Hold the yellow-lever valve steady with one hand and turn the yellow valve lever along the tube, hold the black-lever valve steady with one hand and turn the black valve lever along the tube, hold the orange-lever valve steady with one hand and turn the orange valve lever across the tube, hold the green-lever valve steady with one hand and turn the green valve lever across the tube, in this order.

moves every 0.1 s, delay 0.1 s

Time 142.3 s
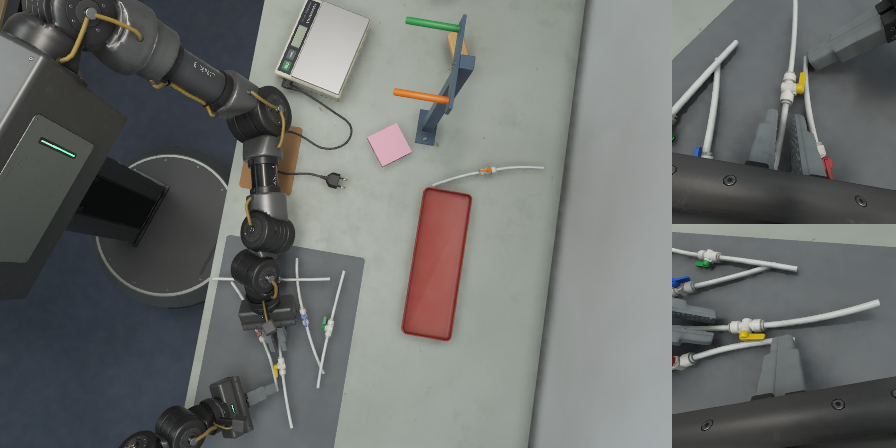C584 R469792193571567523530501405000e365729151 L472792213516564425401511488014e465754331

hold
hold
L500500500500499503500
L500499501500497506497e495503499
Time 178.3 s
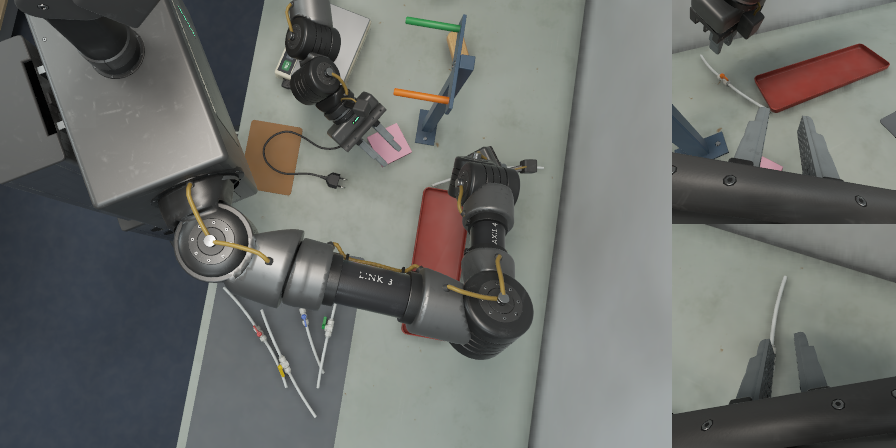C584 R593777307552583520539497408022e555685238 L532763312570547446433517428030e485732420

R499508508496507520500 L512505481497496504500
R499509509496507521500 L512505480497496504500
R499509509495507520500 L512505480496496504500
R499509508495507520500 L512507481496495504500
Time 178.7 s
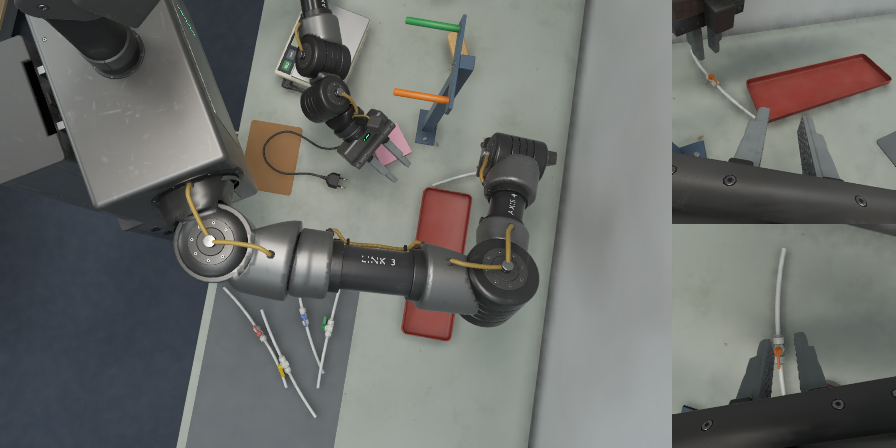C584 R593780310529595511531502405022e557684250 L537765304570549448436510424030e487734411

R498508507494507519500 L512508482496495504500
R498507506495507518500 L510508484497496503500
R497506504495506515500 L508508487497496503500
R498503503496504511500 L506507492498497503500
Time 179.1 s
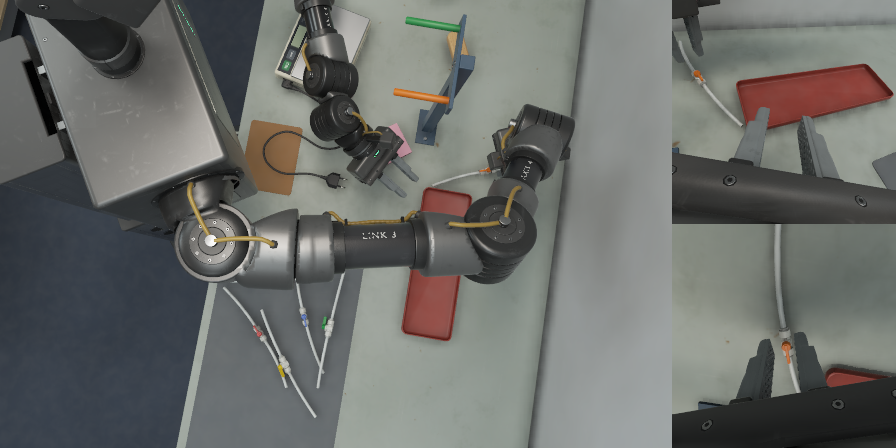C584 R593784312505600502521501402022e558686265 L542768297571549450441503420030e488737402

R498501502497502507500 L503505495498498502500
hold
R499500500500501501500
R500500500
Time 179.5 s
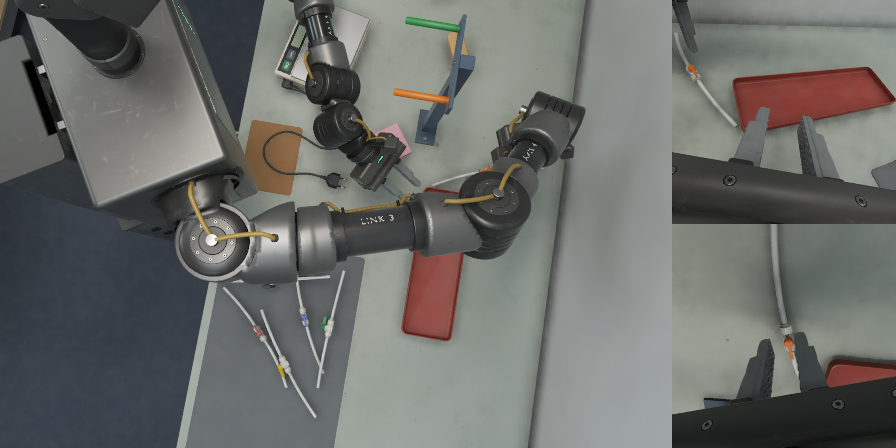C584 R592784313496600499518500402022e557688274 L543770295571550450443500418030e487738399

L500500500
hold
R500502500
R501504499
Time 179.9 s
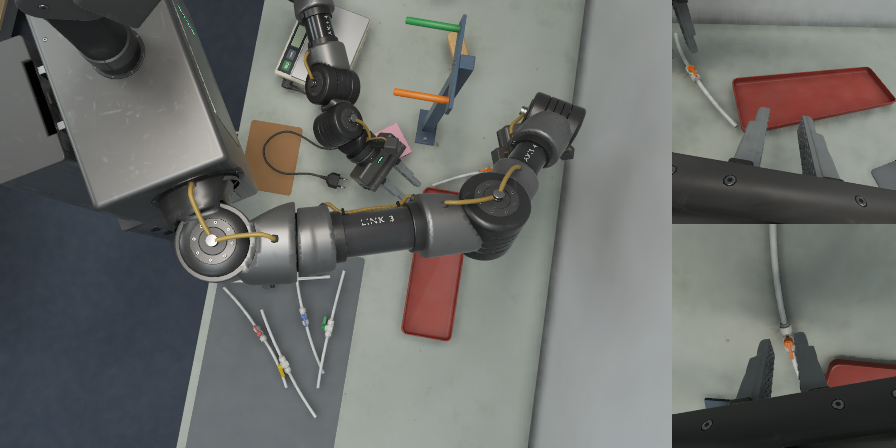C584 R592784313496600500518500402022e557688273 L543770295571550450443500418030e487738399

R501509499
R501515499
R501519499
R501519499
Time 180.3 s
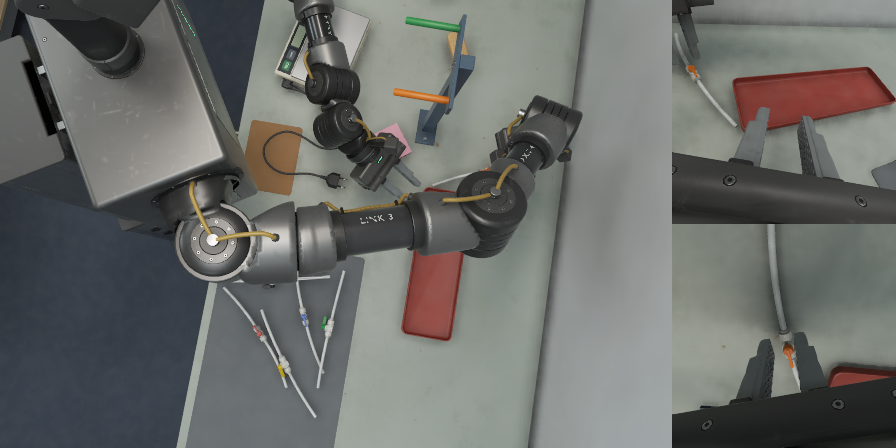C584 R592788313496600500518500402022e556690274 L543770295571550450443500418030e487738399

R500516500
R500511501
R500506500
hold
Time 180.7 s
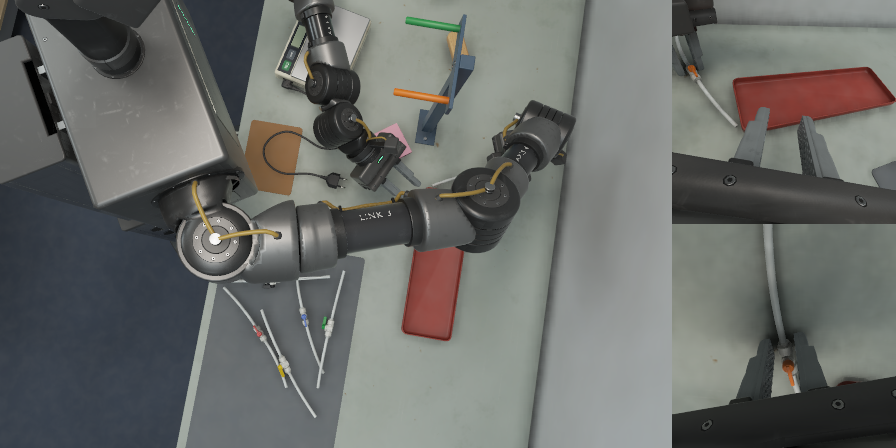C584 R593794313496600500518500402022e556695276 L543770295571550450443500418030e487738399

hold
R500500500500500500478
hold
hold
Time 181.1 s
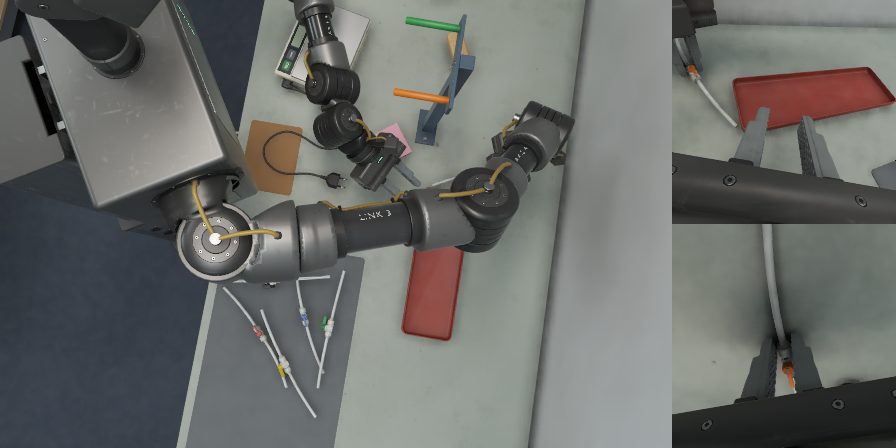C584 R593795312496600500518500402013e555695277 L543770295571550450443500418030e487738399

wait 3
R500496500
R499492500
R498484499
R494479497
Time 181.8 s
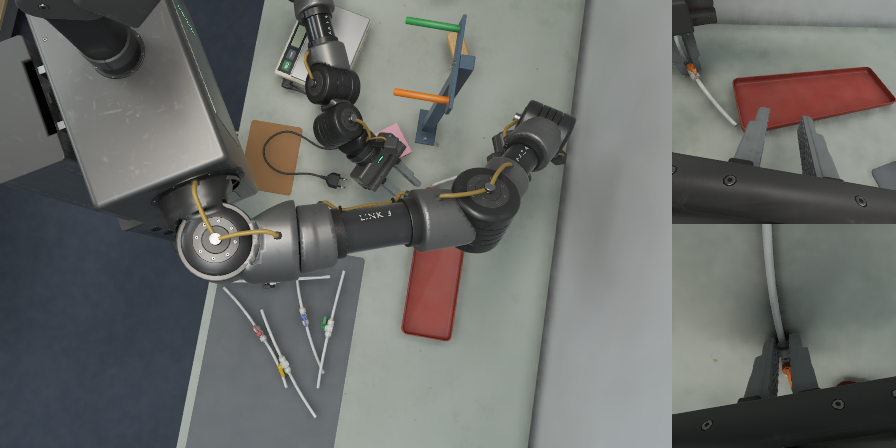C584 R593793313496600500518500402012e556694276 L543770296571550450443500418030e487738399

R484476491e506478474 L502500500
R473479485 L505500500
R464487480 L509499501
R460493478 L512499501
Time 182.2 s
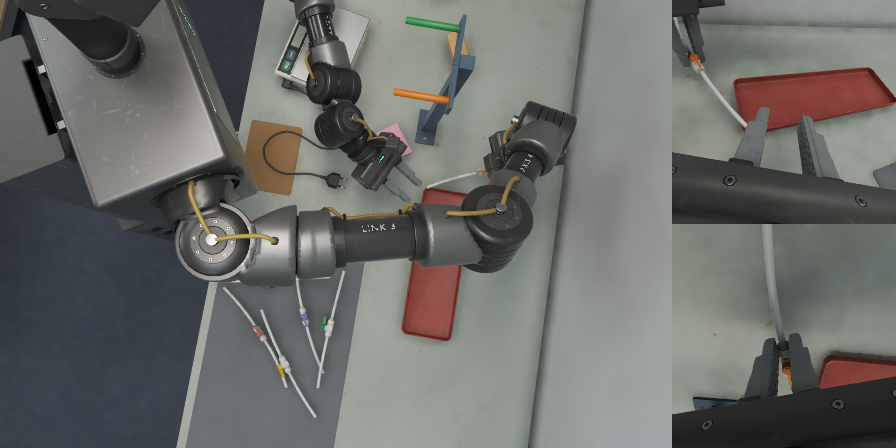C584 R587785310497600500518500402012e557687266 L544770296571550450443500418030e487738399

R459497477 L514500502
R461499479 L513500502
R470500484 L510499502
R479500489 L508499501
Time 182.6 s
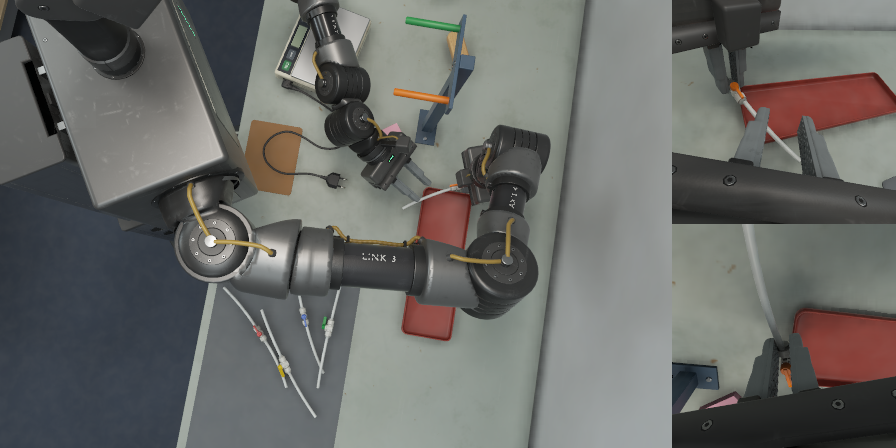C584 R574783302497600500518500402012e557685250 L548770296571550450442500418030e488737398

R490500494
hold
hold
L500500501
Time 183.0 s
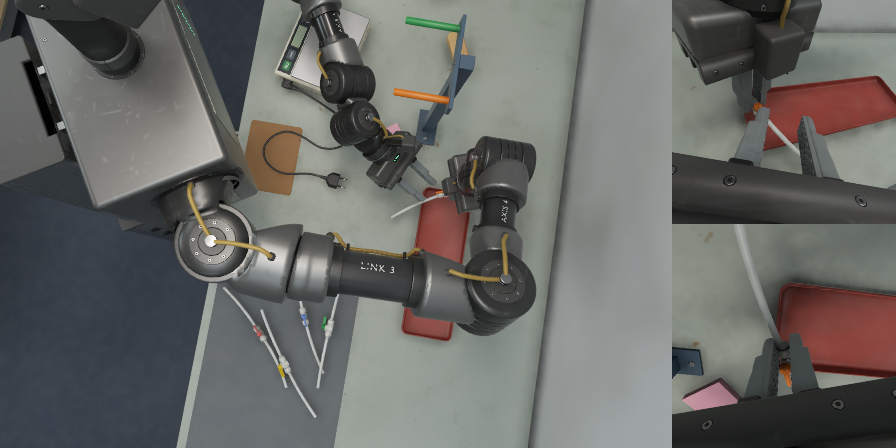C584 R566783298496600500518500402012e556686246 L551770296571550450443500418030e489737398

hold
R499500500
hold
hold
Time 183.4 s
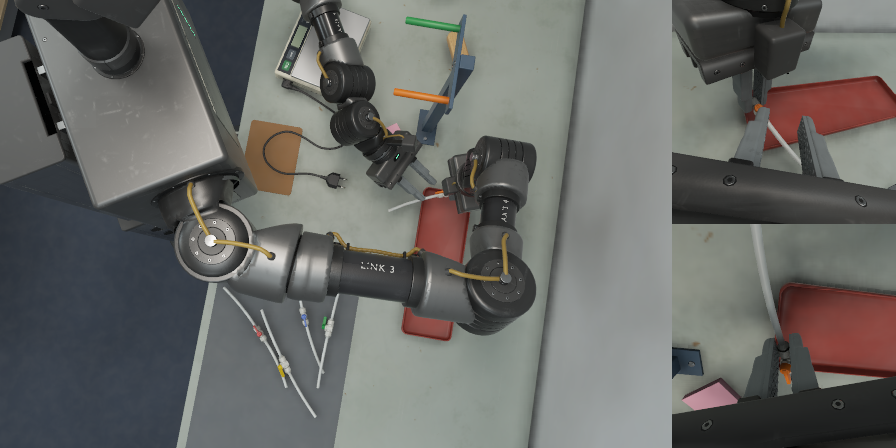C584 R566783298496600500518500402012e556686246 L551770296571550450443500418030e489737398

hold
hold
hold
hold
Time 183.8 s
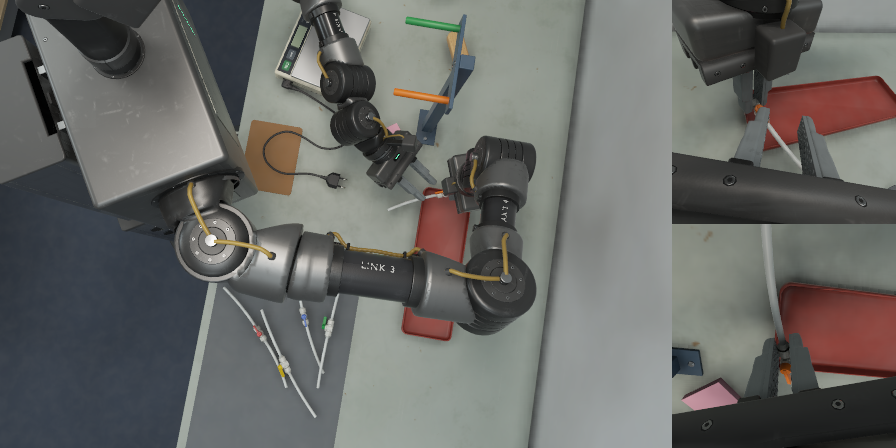C584 R566783298496600500518500402012e556686246 L551770296571550450443500418030e489737398

hold
hold
hold
hold
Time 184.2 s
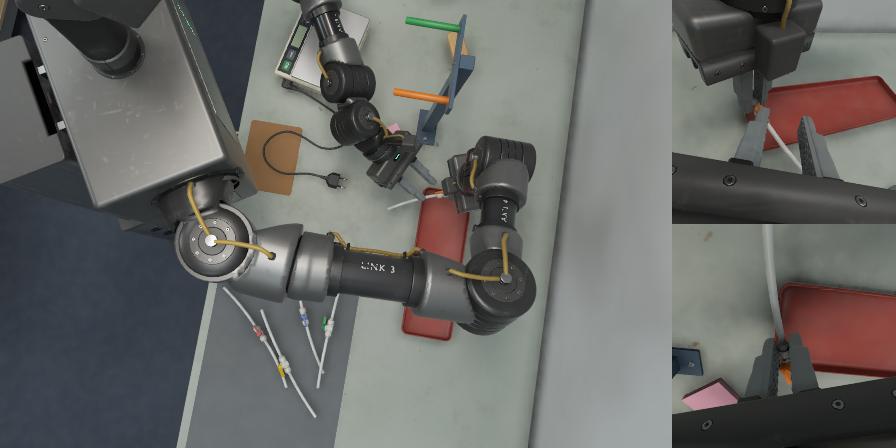C584 R566783298496600500518500402012e556686246 L551770296571550450443500418030e489737398

hold
hold
hold
hold
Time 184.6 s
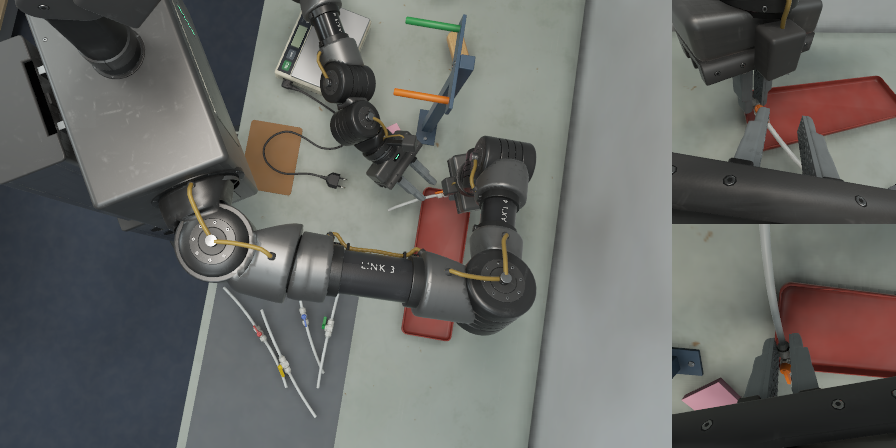C584 R566783298496600500518500402012e556686246 L551770296571550450443500418030e489737398

hold
hold
hold
hold
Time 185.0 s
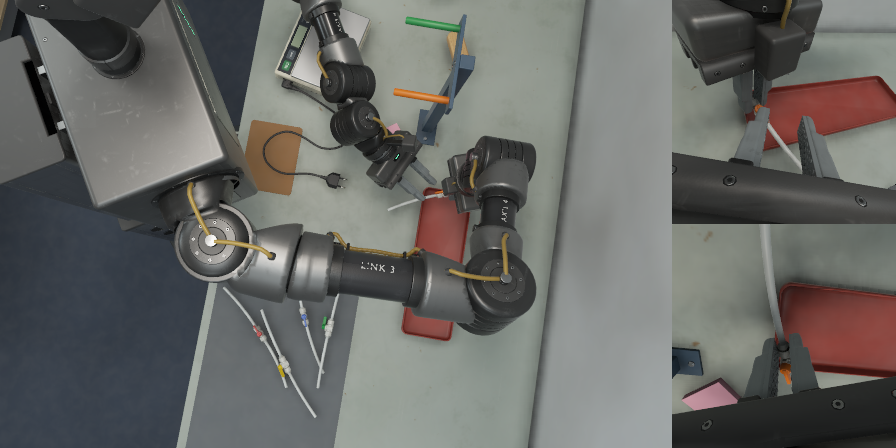C584 R566783298496600500518500402012e556686246 L551770296571550450443500418030e489737398

hold
hold
hold
hold
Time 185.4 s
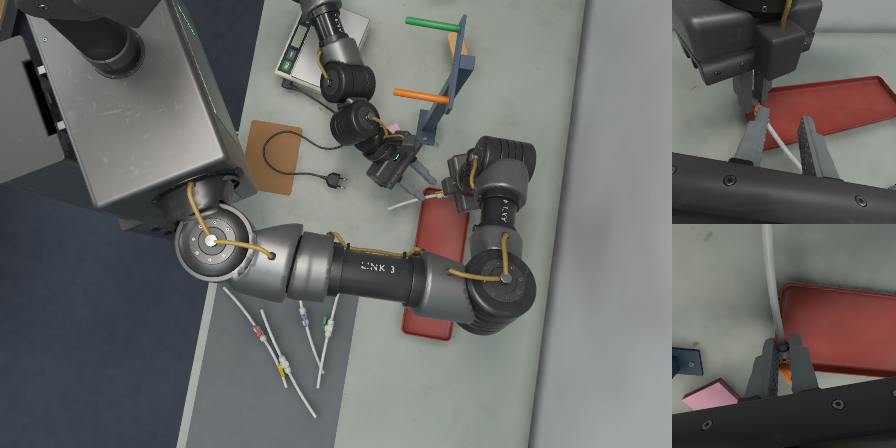C584 R566783298496600500518500402012e556686246 L551770296571550450443500418030e489737398

hold
hold
hold
hold
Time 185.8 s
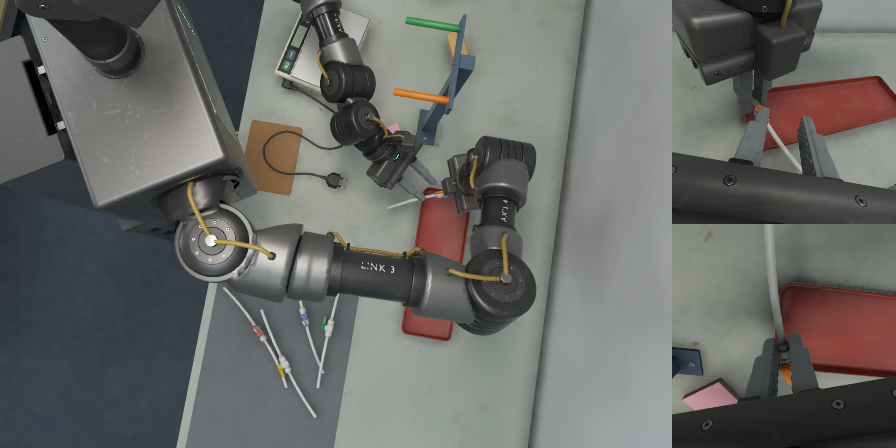C584 R566783298496600500518500402012e556686246 L551770296571550450443500418030e489737398

hold
hold
hold
hold
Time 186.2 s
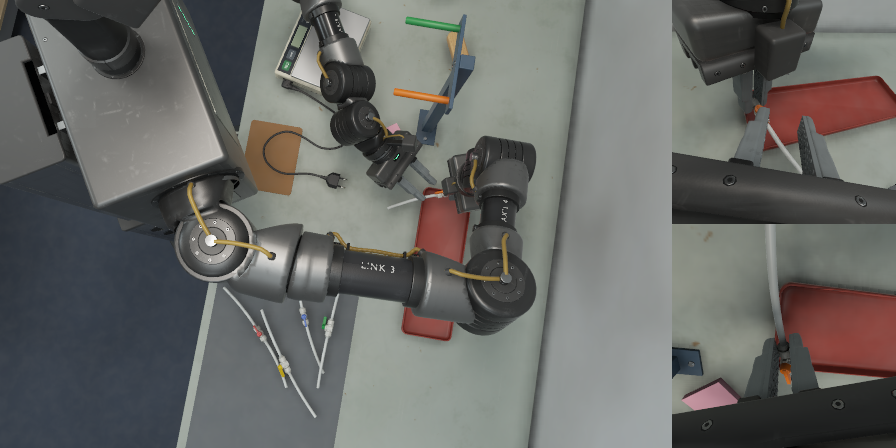C584 R566783298496600500518500402012e556686246 L551770296571550450443500418030e489737398

hold
hold
hold
hold
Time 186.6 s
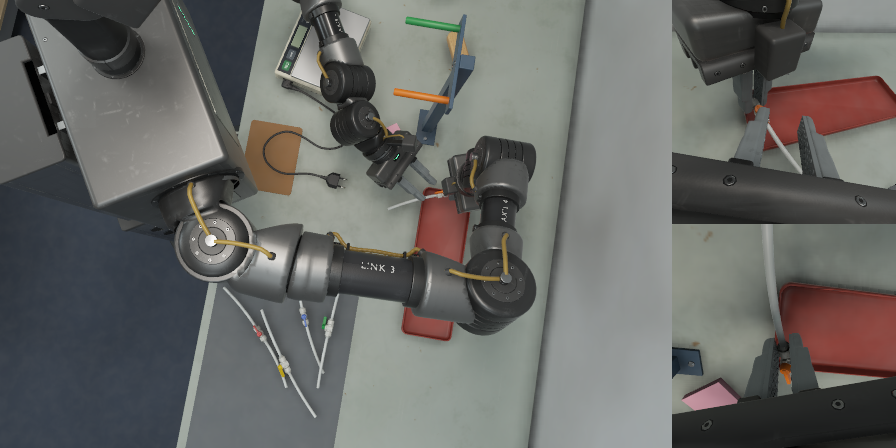C584 R566783298496600500518500402012e556686246 L551770296571550450443500418030e489737398

hold
hold
hold
hold
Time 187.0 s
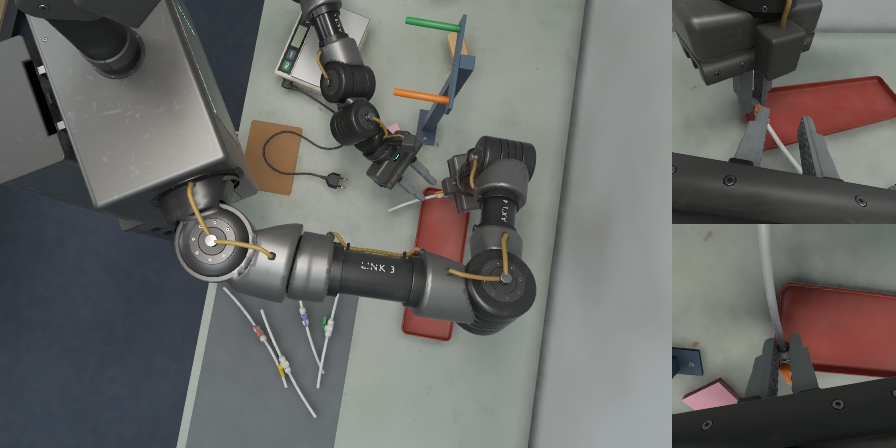C584 R566783298496600500518500402012e556686246 L551770296571550450443500418030e489737398

hold
hold
hold
hold
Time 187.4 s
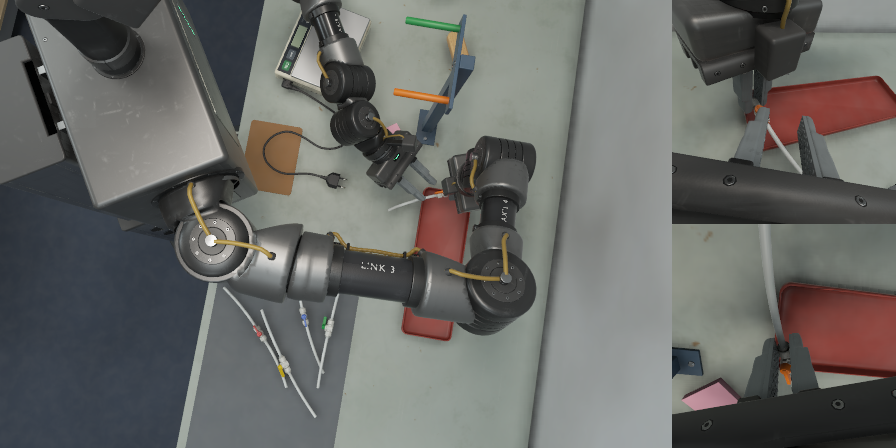C584 R566783298496600500518500402012e556686246 L551770296571550450443500418030e489737398

hold
hold
hold
hold
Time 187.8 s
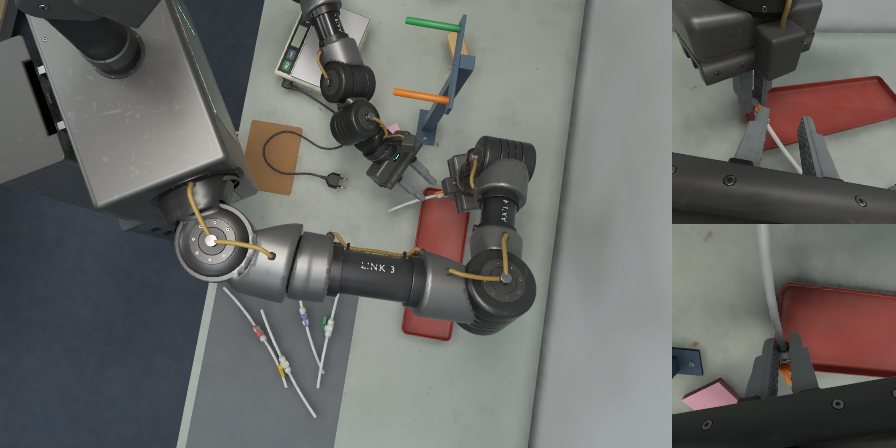C584 R566783298496600500518500402012e556686246 L551770296571550450443500418030e489737398

hold
hold
hold
hold
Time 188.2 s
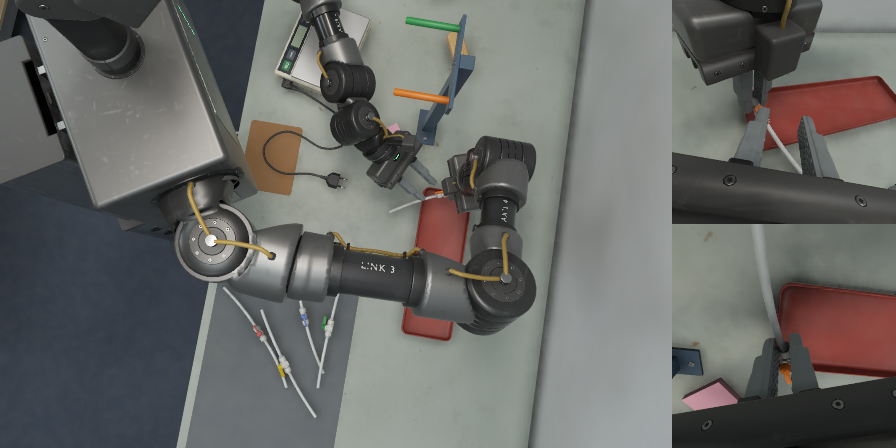C584 R566783298496600500518500402012e556686246 L551770296571550450443500418030e489737398

hold
hold
hold
hold
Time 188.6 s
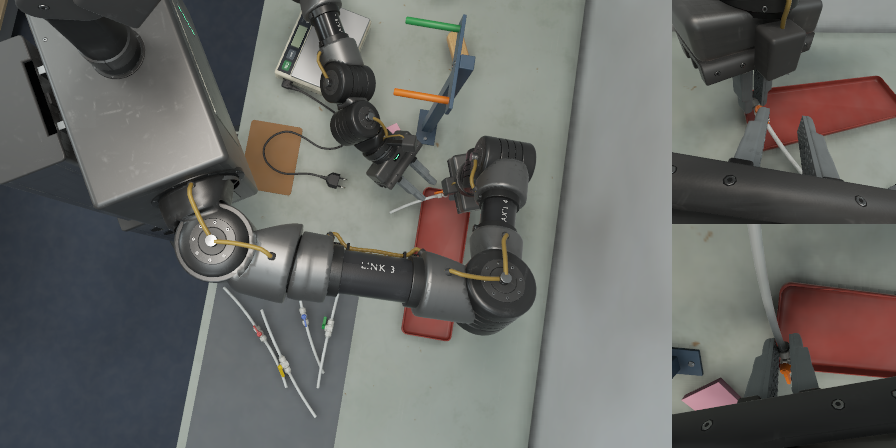C584 R566783298496600500518500402012e556686246 L551770296571550450443500418030e489737398

hold
hold
hold
hold
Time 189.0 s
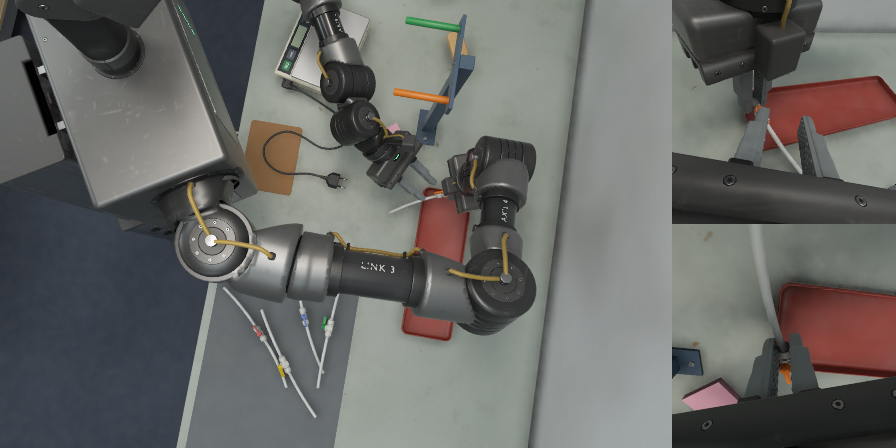C584 R566783298496600500518500402012e556686246 L551770296571550450443500418030e489737398

hold
hold
hold
hold
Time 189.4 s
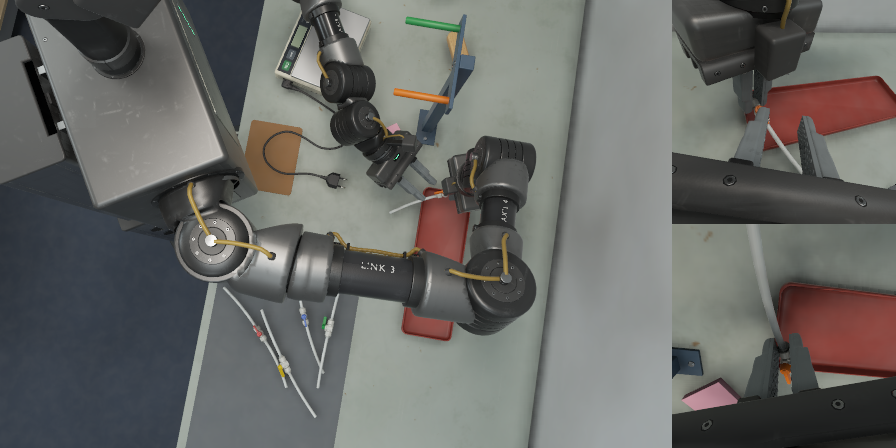C584 R566783298496600500518500402012e556686246 L551770296571550450443500418030e489737398

hold
hold
hold
hold
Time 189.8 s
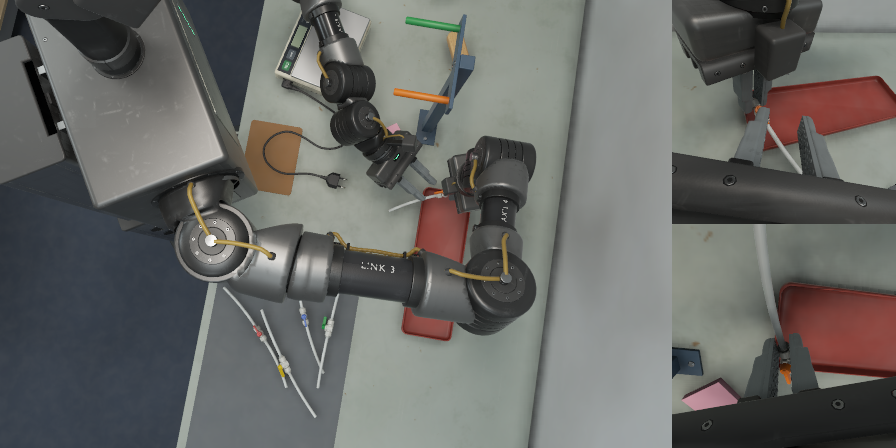C584 R566783298496600500518500402012e556686246 L551770296571550450443500418030e489737398

hold
hold
hold
hold
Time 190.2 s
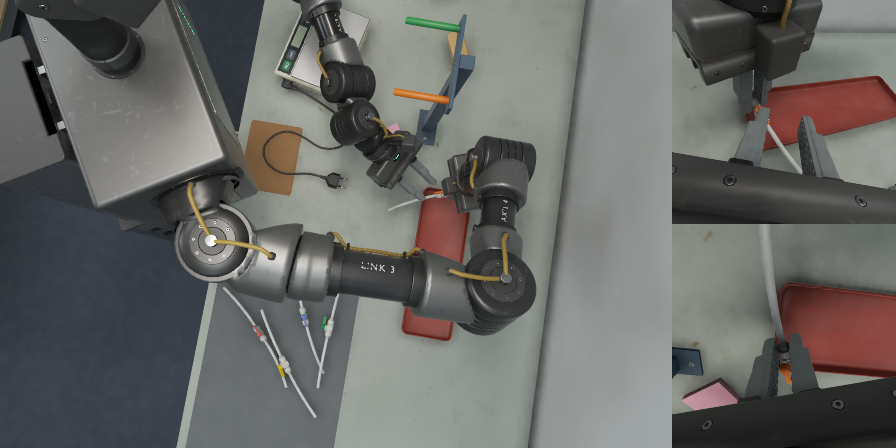C584 R566783298496600500518500402012e556686246 L551770296571550450443500418030e489737398

hold
hold
hold
hold
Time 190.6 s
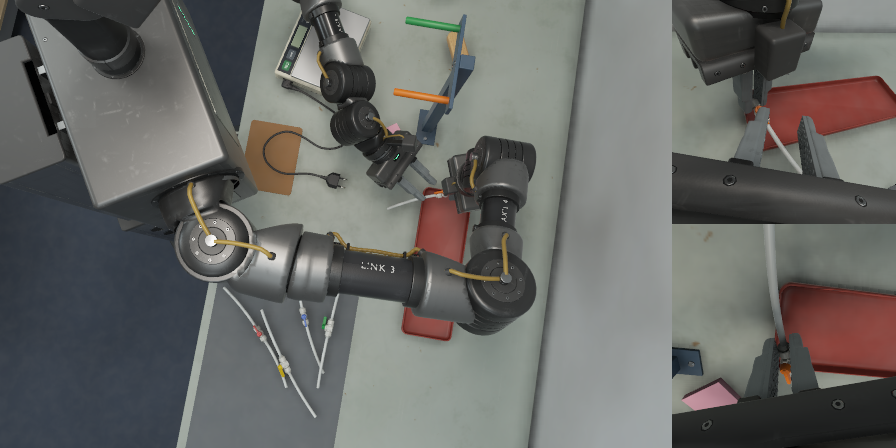C584 R566783298496600500518500402012e556686246 L551770296571550450443500418030e489737398

hold
hold
hold
hold
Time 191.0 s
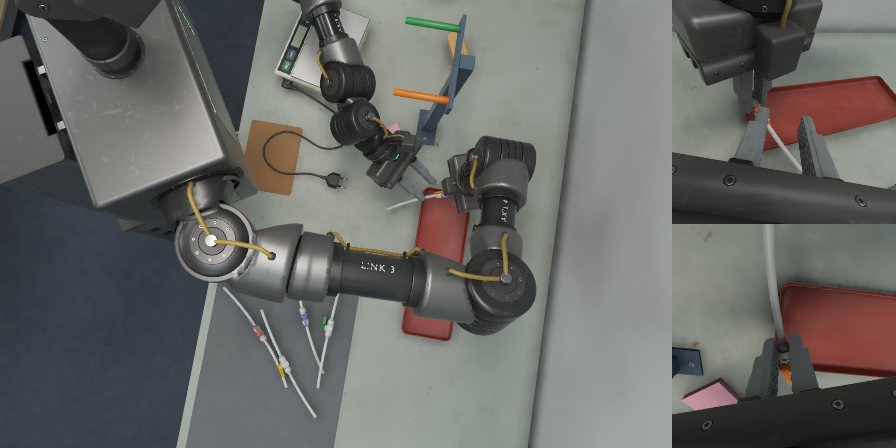C584 R566783298496600500518500402012e556686246 L551770296571550450443500418030e489737398

hold
hold
hold
hold
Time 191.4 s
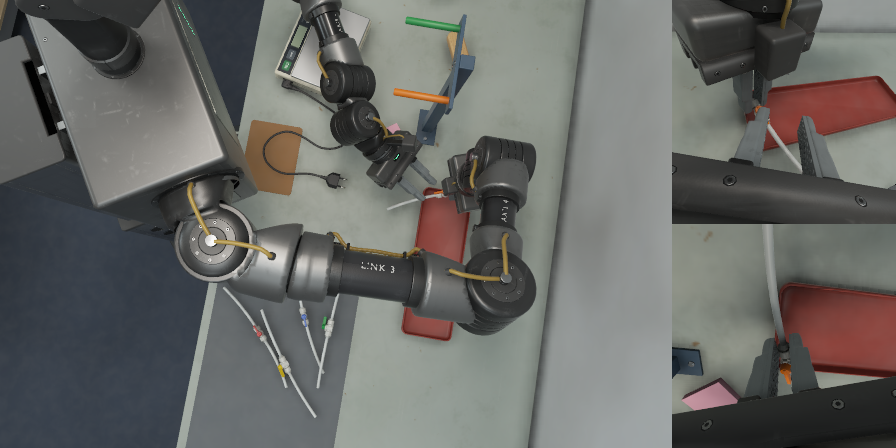C584 R566783298496600500518500402012e556686246 L551770296571550450443500418030e489737398

hold
hold
hold
hold
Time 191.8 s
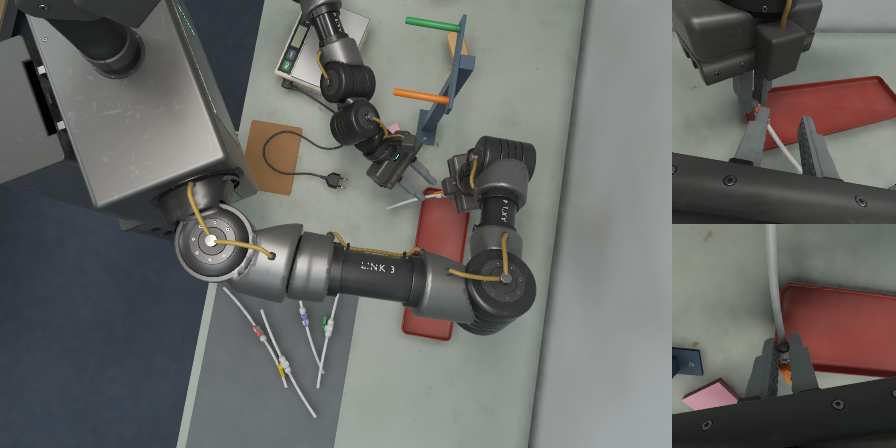C584 R566783298496600500518500402012e556686246 L551770296571550450443500418030e489737398

hold
hold
hold
hold
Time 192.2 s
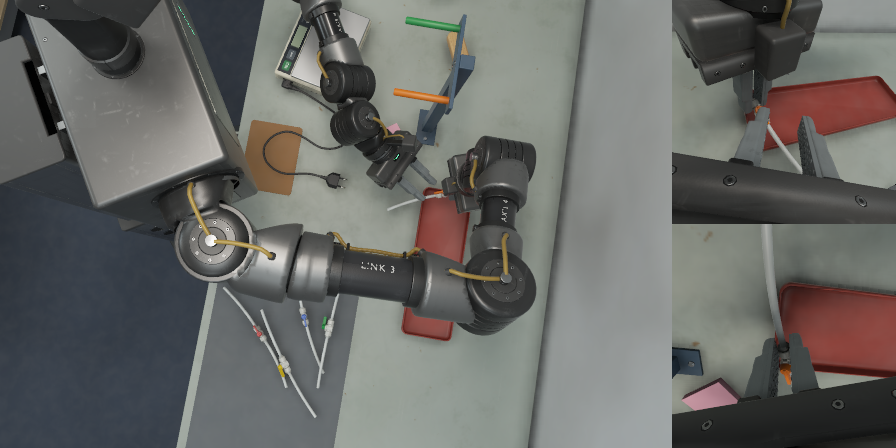C584 R566783298496600500518500402012e556686246 L551770296571550450443500418030e489737398

hold
hold
hold
hold
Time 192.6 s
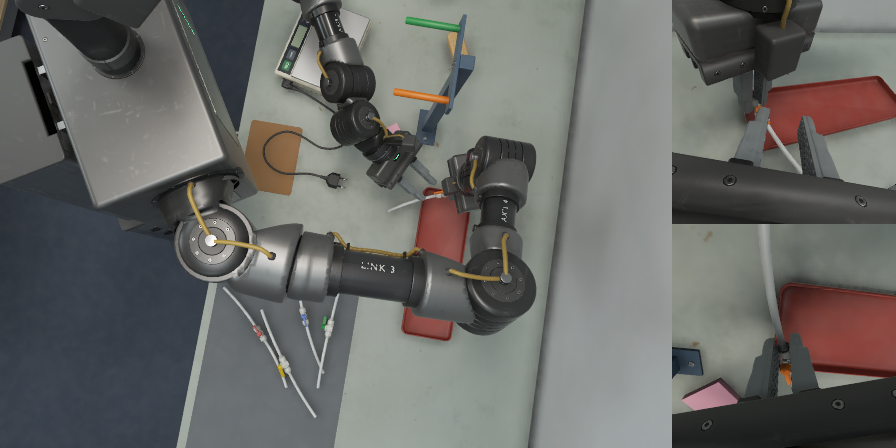C584 R566783298496600500518500402012e556686246 L551770296571550450443500418030e489737398

hold
hold
hold
hold
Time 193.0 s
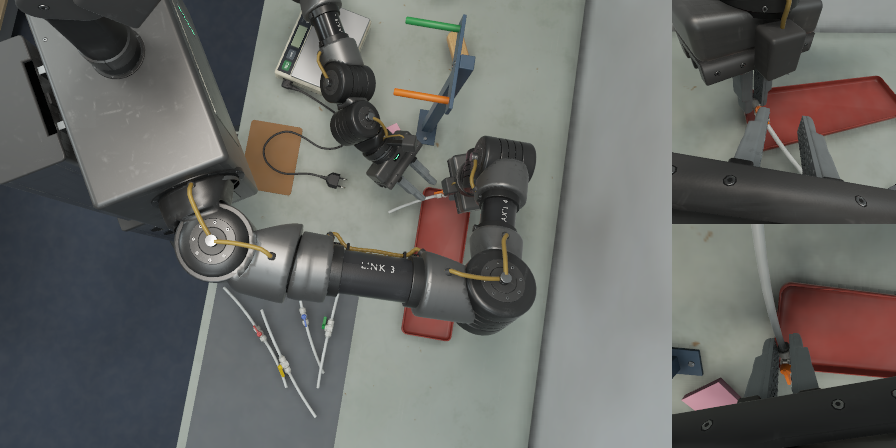C584 R566783298496600500518500402012e556686246 L551770296571550450443500418030e489737398

hold
hold
hold
hold
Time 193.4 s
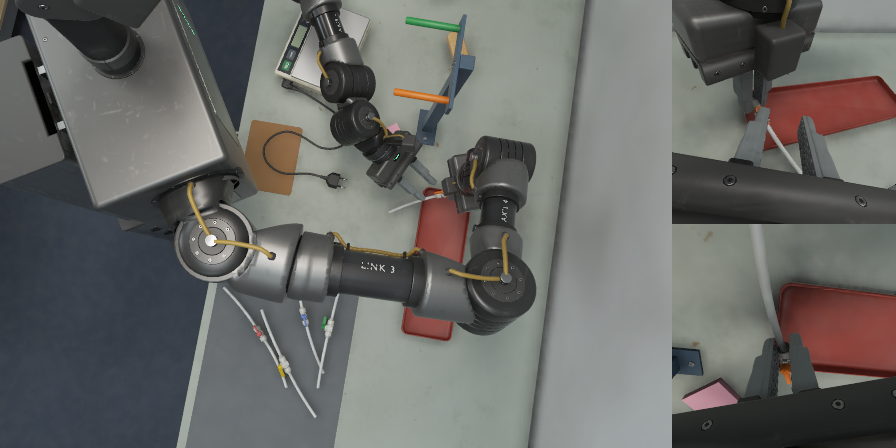C584 R566783298496600500518500402012e556686246 L551770296571550450443500418030e489737398

hold
hold
hold
hold
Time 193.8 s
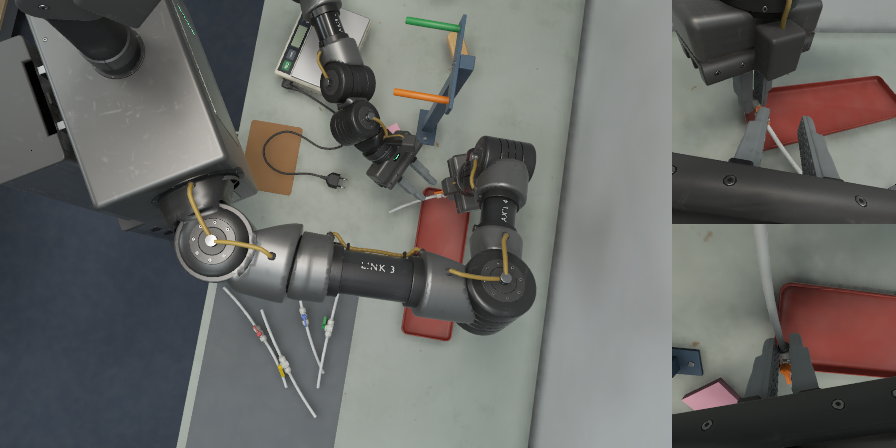C584 R566783298496600500518500402012e556686246 L551770296571550450443500418030e489737398

hold
hold
hold
hold
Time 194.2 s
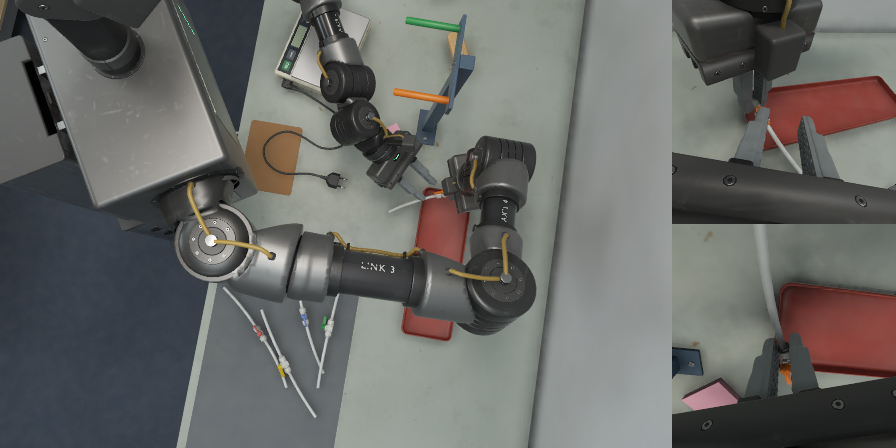C584 R566783298496600500518500402012e556686246 L551770296571550450443500418030e489737398

hold
hold
hold
hold
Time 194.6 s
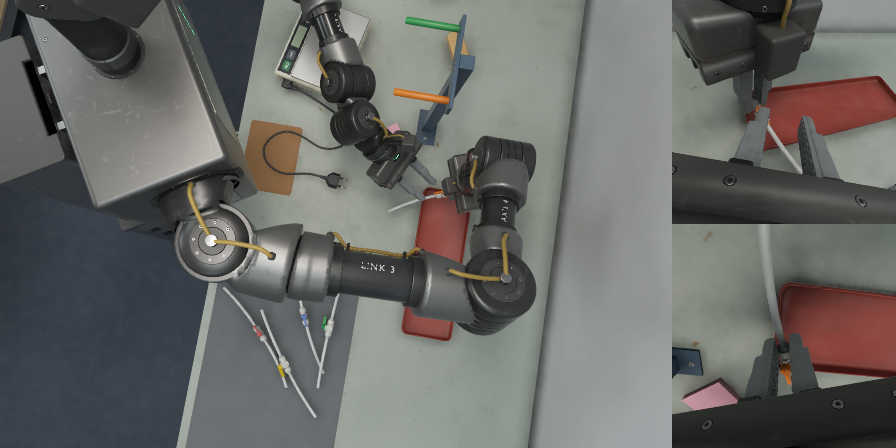C584 R566783298496600500518500402012e556686246 L551770296571550450443500418030e489737398

hold
hold
hold
hold
